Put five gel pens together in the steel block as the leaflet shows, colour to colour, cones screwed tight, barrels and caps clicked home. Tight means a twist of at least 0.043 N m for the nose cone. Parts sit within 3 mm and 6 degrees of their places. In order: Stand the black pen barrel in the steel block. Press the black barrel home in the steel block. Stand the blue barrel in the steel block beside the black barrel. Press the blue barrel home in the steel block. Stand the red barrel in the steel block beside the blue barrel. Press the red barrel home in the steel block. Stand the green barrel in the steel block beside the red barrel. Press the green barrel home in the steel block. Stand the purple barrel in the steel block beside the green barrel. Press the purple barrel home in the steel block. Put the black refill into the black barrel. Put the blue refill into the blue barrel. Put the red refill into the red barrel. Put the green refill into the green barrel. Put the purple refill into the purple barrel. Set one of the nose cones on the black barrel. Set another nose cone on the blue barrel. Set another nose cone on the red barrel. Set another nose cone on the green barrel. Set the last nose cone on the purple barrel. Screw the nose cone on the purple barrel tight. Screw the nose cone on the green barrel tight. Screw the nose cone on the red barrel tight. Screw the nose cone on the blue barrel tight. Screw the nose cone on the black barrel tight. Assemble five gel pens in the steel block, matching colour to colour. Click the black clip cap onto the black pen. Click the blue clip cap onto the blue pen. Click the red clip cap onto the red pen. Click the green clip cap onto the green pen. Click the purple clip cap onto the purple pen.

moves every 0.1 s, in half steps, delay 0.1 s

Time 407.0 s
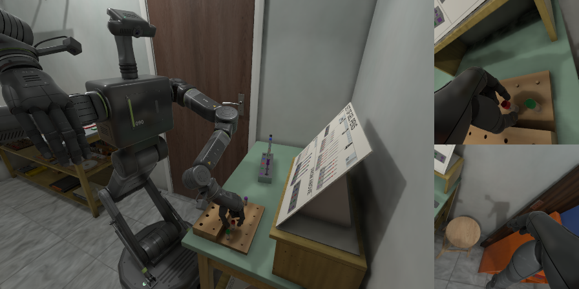C525 R431542335500600500579500439096t515488623i521606624m504606625r487607622l472604602e348539342 L511641381507600500400507499010t515471625i515435626m506457574r490459566l479460559e509570452

Lt500495500i500508500
Lt500497500i500504500
Lt500496498i501506497r500500499
Lt501492497i502509496m501500497r500500497l500500497
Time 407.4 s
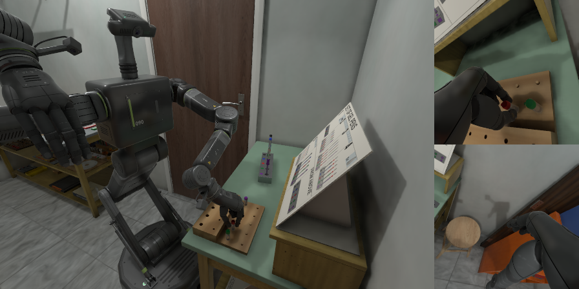C525 R431542335500600500579500439096t515488623i521606624m504606625r487607622l472604602e348539342 L511641381507600500400507499003t515467625i515441627m506457574r490459566l479460559e509569452

hold
L499490502t501488497i501510497m500500497r500500497
L499476502t501490498m500500497r500500497l501500498
L507462516i501509498m500500497r500500497l501499498e518472509
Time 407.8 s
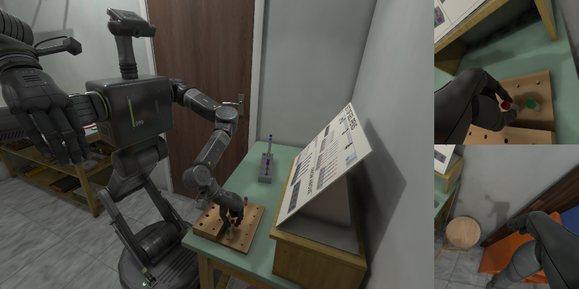C525 R431542335500600500579500439096t515488623i521606624m504606625r487607622l472604602e348539342 L511641381507600500400507499002t515467624i516443626m507457571r490459563l479460557e509569452

L519454538500504500500t501493499i501508498m500500497r500500497l500499498
L534452566500506500500m500499498r500499498
L545452585500508500500
L550454594500508500500r500499500e564462593
